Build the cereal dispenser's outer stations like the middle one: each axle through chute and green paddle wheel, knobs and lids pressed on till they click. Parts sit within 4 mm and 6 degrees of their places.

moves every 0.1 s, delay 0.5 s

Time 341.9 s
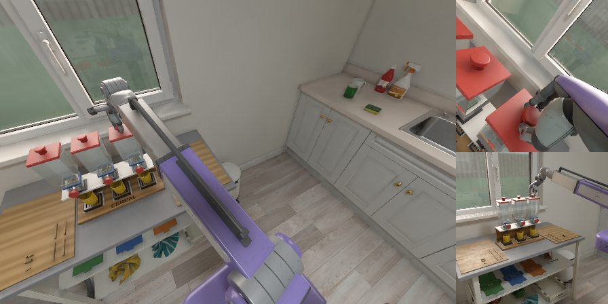C545 R385619404495600495431500572023t517527621i524566623m506564621r493528564l483531557e426577372

R518472471t500503500r500501503
R523474462r500501503l500501502
R526477458m500499500r500501503l500501502
R525479459l500501505
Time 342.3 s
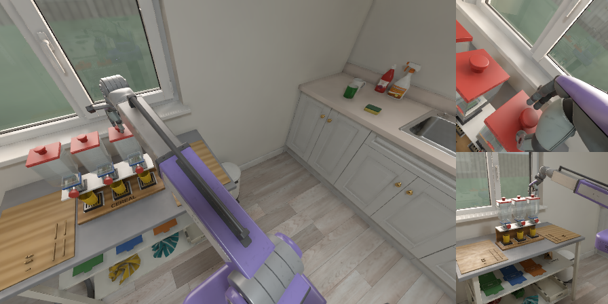C545 R385616404495600495431500572050t515514622i523578623m506581623r492529572l483531563e426574372

R520482467
R515487477
R508493489
R504497496
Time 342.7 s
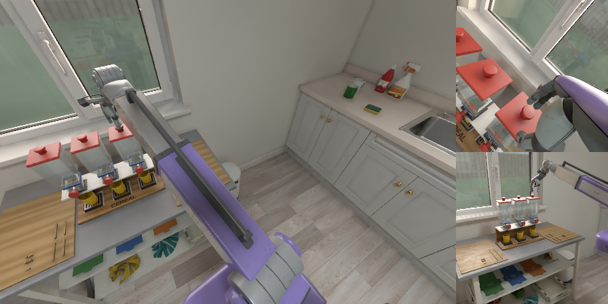C545 R390606394495600495431500572047t515516622i524578623m506579623r492530576l482531566e432566363

hold
hold
hold
hold
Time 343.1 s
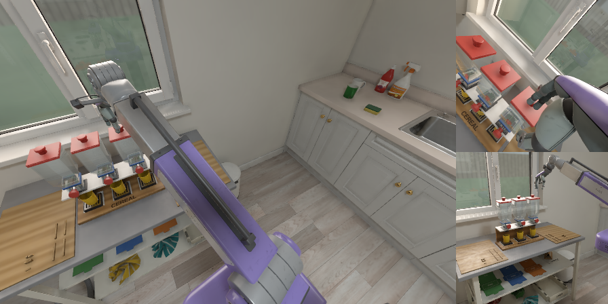C545 R398599381495600496431499572047t515517622i524578623m506578623r492531578l482532570e439561351

hold
hold
hold
hold
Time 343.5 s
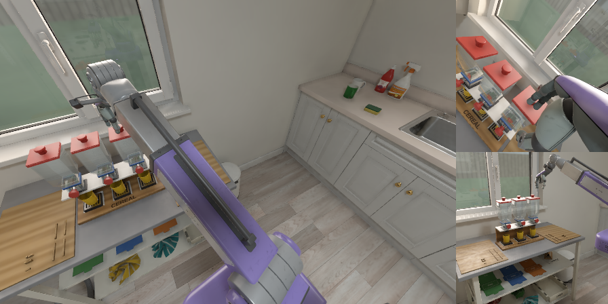C545 R398598380495600495431500572047t515517622i524578623m506578623r492531578l482532570e439560350

hold
hold
hold
hold
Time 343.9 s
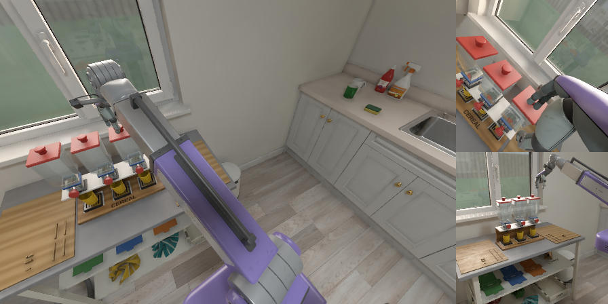C545 R398598380495600495431500572047t515517622i524578623m506578623r492531578l482532570e439560350

done
